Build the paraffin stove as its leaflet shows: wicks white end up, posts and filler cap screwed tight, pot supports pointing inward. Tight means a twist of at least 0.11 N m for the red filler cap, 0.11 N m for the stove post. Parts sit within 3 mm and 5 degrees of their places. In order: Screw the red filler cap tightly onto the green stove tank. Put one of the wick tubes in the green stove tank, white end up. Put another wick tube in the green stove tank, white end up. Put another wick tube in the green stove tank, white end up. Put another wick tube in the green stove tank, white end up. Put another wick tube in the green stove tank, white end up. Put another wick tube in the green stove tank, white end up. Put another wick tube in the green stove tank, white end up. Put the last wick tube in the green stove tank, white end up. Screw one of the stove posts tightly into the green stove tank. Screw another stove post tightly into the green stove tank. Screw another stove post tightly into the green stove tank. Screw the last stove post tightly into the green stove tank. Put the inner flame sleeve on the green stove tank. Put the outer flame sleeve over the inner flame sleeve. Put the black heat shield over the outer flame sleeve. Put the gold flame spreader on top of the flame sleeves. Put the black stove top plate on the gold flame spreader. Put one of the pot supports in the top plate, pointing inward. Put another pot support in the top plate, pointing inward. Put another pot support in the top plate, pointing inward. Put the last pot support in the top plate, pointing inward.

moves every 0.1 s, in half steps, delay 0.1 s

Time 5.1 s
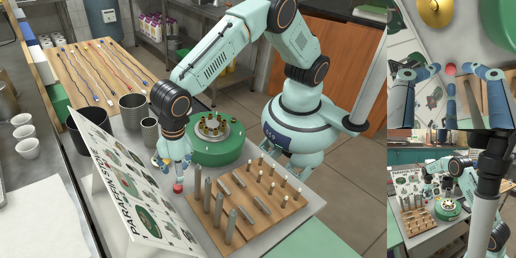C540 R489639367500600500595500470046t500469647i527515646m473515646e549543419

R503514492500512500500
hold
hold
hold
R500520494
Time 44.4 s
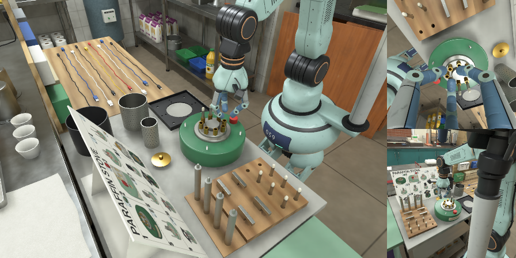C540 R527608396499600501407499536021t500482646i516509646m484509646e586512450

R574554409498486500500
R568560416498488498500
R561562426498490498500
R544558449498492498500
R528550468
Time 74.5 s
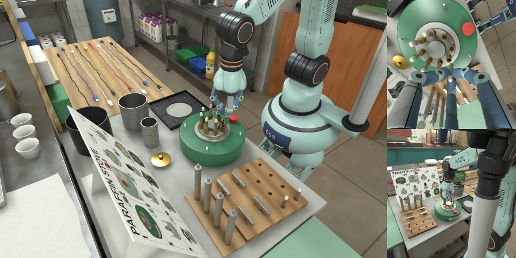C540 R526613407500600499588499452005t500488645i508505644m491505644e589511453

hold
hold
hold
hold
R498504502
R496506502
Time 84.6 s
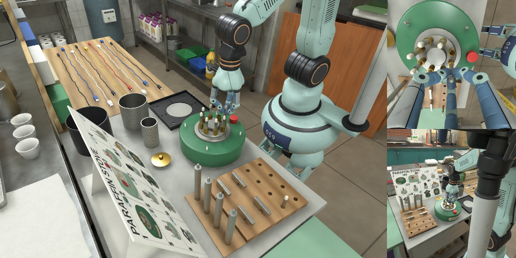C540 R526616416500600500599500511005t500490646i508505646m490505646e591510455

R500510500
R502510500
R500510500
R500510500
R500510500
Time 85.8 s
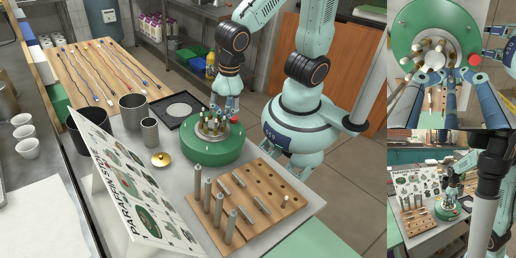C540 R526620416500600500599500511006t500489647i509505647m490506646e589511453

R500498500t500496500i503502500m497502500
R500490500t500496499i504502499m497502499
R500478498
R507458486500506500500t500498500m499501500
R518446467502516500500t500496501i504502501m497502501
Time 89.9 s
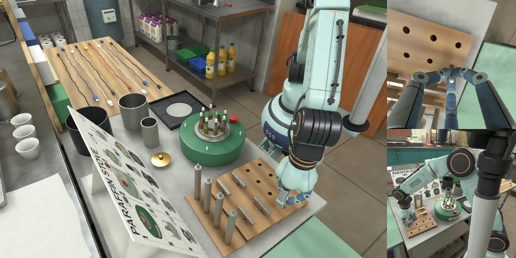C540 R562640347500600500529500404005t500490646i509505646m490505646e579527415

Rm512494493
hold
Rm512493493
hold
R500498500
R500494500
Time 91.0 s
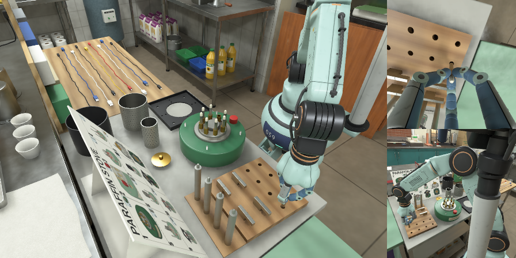C540 R562635347500600500528500404005t500490646i509505646m490505646e580525417

R468422564500538500500
R452420589500558500500
R445428602500574500500
R440434608502584500500
R440438610504590500500
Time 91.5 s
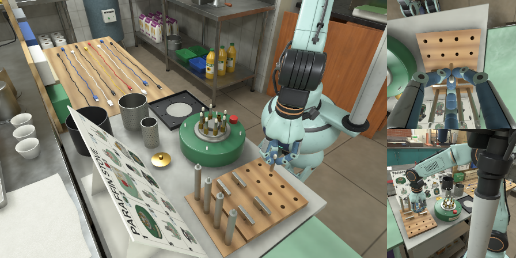C540 R552616365500600499487499401005t500490646i509505646m490505646e583515438

R440442610504592500500
R440444612502592500500
R440448614502592500500
R438462616504590500500
R436480616504584500500
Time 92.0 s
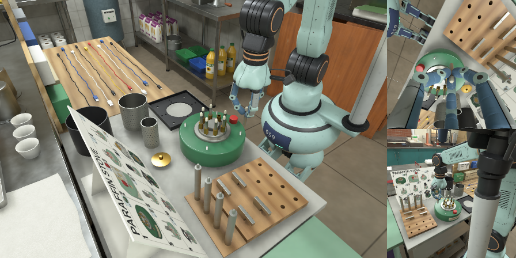C540 R537600396501600499417500444005t500490646i509505646m490505646e593510456

R443516606504572500500
R452548589502562502500
R470566556502540502500
R484568529502522500500
R493552510
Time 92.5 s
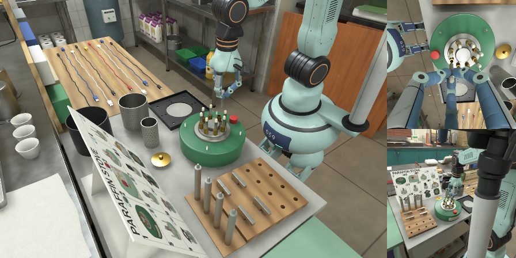C540 R523606421501600499400501502005t500490646i509505646m490505646e595510457

R498530504502502502500
R500514502
hold
hold
hold
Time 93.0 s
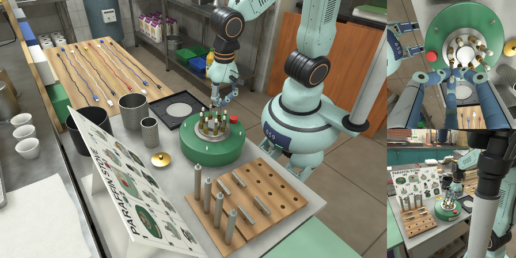C540 R522614422500600500400500506005t500490646i509505646m490505646e592510455

R500502500
R498504500
R498508500
R500510500
R500510500
R500510500
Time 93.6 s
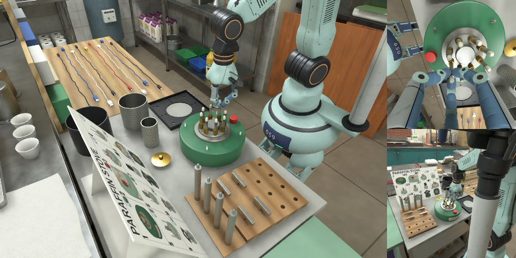C540 R522615422500600500400500506005t500490646i509505646m490505646e590511454

R500510500
R500510500i488493493
R500510500
R500510500
R500510500
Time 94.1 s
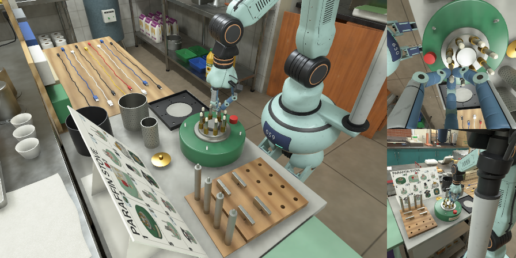C540 R522618422500600500400500506005t500490646i509505646m490505646e589511454

R500510500
R500510500
R500510500
R500508500
hold
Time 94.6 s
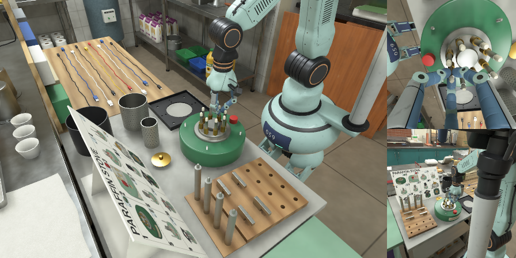C540 R522621422500600500400500506005t500490645i509505646m490505646e588511453

hold
Rt500505498i494497497m506496497
R500500500t500501500i499500500m501500500
Rt500498500i502501500m498501500
R500498500t500496500i503502500m497502500
R500490500
R498478498500498500500i502501500m498501500
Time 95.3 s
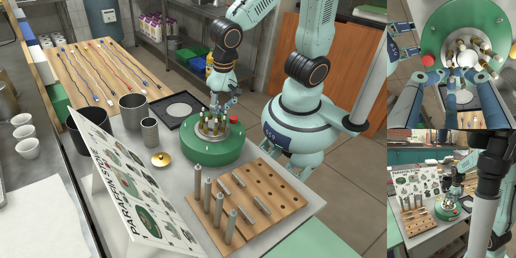C540 R522621422500600500400500506010t500488646i511506646m488506646e588511453

R497458490500488500500t500498500i502501500
R492440471500474500500t500498500i502501500m499501500
R482436439500448500500i502501500
R474442408500422500500t500493500i506504500m494504500
R469460394500406498500i506504500
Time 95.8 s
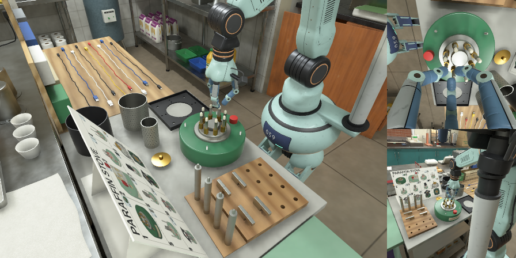C540 R520608415500600500401499485016t500484646i514508646m486508646e590511454

R469478392500402498500t500495501m495503501
R471488394498402500500
R471494396498402500500
R469498394498402500500
R469504392498404500500
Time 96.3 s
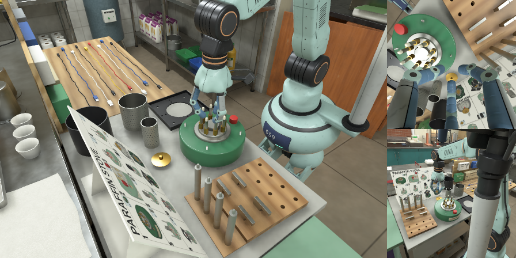C540 R512601387500600501451501413029t500477647i520512646m480511647e575517441

R469512390498410500500
R471520394498420500500
R478528418498446500500
R486534447498470502500
R492530473498488502500
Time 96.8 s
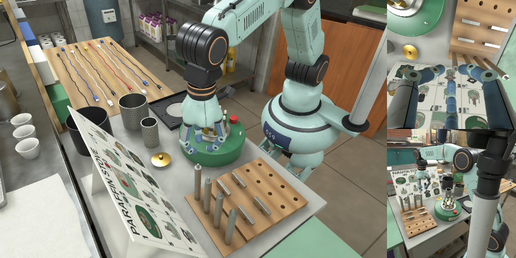C540 R505605359501600501523501403030t500477647i520512646m480511647e562530423

R497522490
R498512498
hold
R500500500
hold
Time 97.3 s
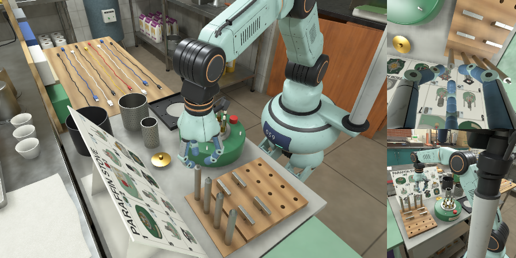C540 R504610356500600500528500404030t500477647i520512646m480511647e560533420

R500502500
R500512502
R500524502
R500530502
R498530500
R500530500
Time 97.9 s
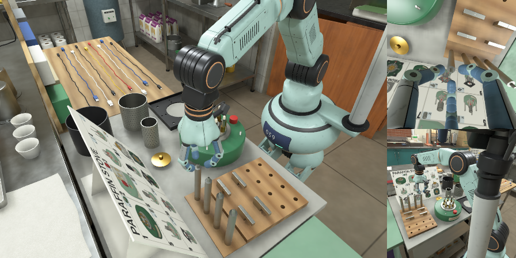C540 R504614356500600500528500404030t500477647i520512646m480511647e560534419

R500530500
R500528500
R500524500t500501499m501499499
R500520500t500505498i495497498m506497497
R500516500t500502500i498499500m502499500
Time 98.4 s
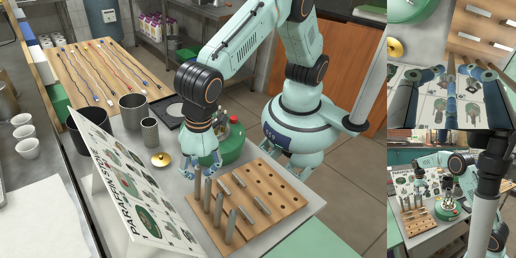C540 R504623356500600500528500404028t500478646i520512646m481511646e559535418

Rt500505499i494497498m506497498
Rt500509496i489493494m511493494
Rt500501500i499499500m501499500
R500500500t500503499i496497499m504498499
Rt500509496i489494495m510494495
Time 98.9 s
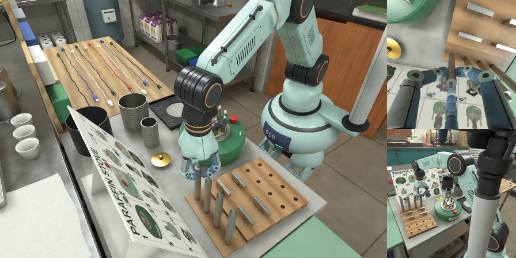C540 R504624356500600500528500404015t500484645i513508644m487507644e558536418

Rt500512494i485492492m514492492
hold
Rt500512495i486492492m514492492
hold
hold
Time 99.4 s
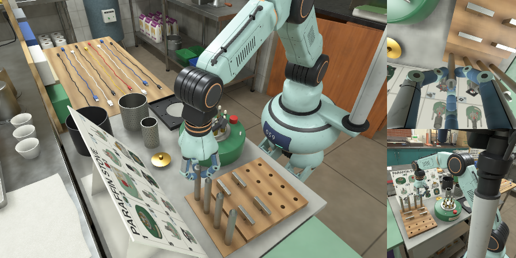C540 R504624356500600500528500404013t500485645i512508644m488507644e558536418

hold
R500494500
R500486500
R500476500
R500466500
R502446506500496500500
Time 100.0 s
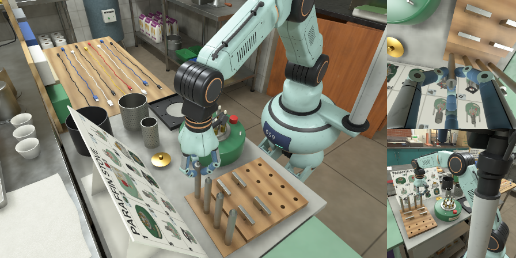C540 R504620356500600500528500404013t500485645i512508644m488507644e559535418

R503430516500490500500
R509414541500478500500
R515410567500468500500
R520418588500460498500
R523428602500454498500
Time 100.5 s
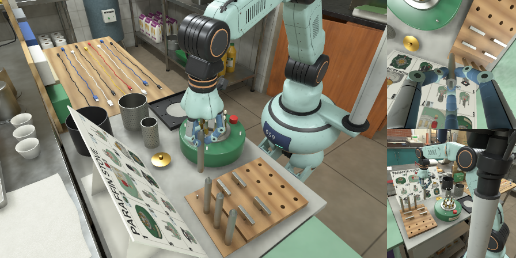C540 R506600366499600500546500411013t500485645i512508644m488507644e565526427

R524444612500450498500
R524454618502446500500
R526462620502444500500t500511494i487490492m514493492
R528468622502444500500
R528476622502446498500
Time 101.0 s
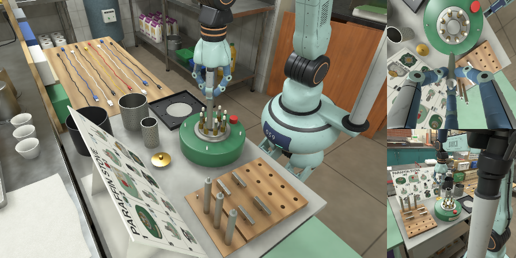C540 R513586400500600499585500447012t500485645i513507644m489507644e584512450

R526484624502448498500
R526502624502450500500
R526522618502452500500
R523550598502460500500
R515572571502468500500
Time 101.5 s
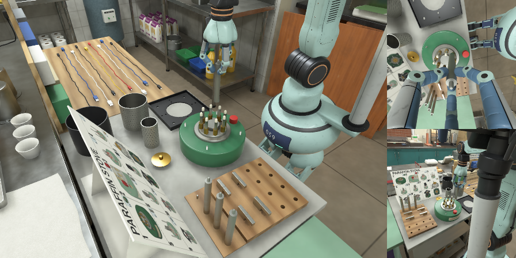C540 R520589431500600499599500488013t500485645i513507644m489507644e601509458

R509574543502480500500
R505560520502492500500
R501540508i486492491
R500524502
R500512500
